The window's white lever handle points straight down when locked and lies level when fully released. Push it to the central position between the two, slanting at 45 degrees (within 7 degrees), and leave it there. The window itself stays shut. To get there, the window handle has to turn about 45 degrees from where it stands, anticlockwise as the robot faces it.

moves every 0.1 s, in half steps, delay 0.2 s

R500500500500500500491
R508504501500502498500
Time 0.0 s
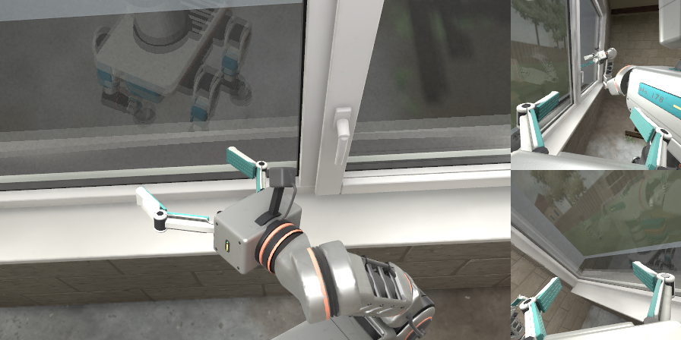C565 R469677329431529567572540556144e549734292 L363689270595507529528517405144e291759212

R520510505501502496469
R547522510499506490500
R577536516500510484460
R602550520501514480500
R618558522501516476462
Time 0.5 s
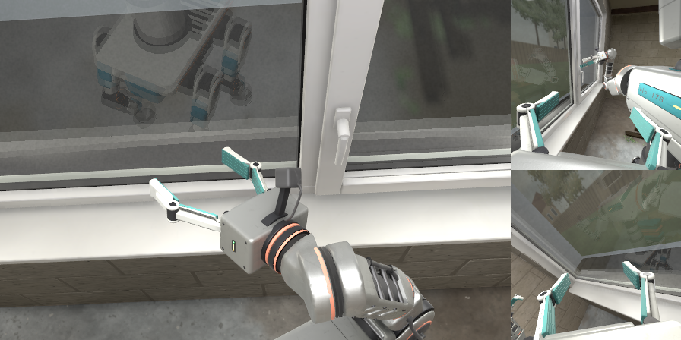C565 R475679331434532568575537555100e549737289 L362689270595507529528517405144e291759212

R624562524499518474500
R628562525499518474474
R630564525500518472500
R632564525500520472500
R632564525500520472500
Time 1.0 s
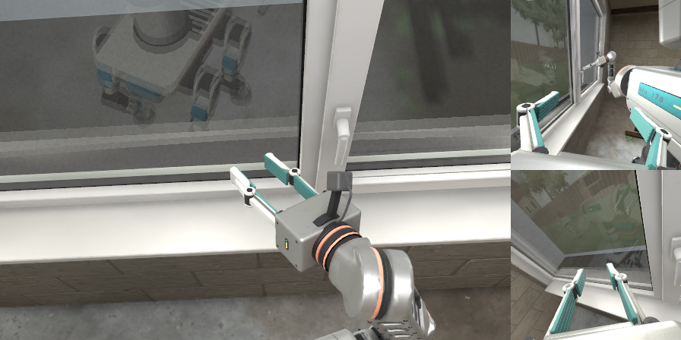C565 R496690335446540574584525547048e550744278 L362689270595507529528517405144e291759212

R630562525500520472500
R628562525499518474500
R624560522499518474500
R606552520499516478500
R583538515500512482500e499508462
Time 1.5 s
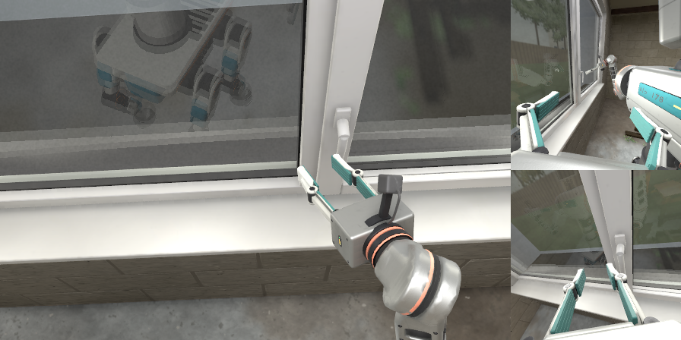C565 R521702340463548580592509537048e552750262 L362689270595507529528517405144e291759212

R553524509500508488500
hold
hold
R502502500
R500502500500502500500
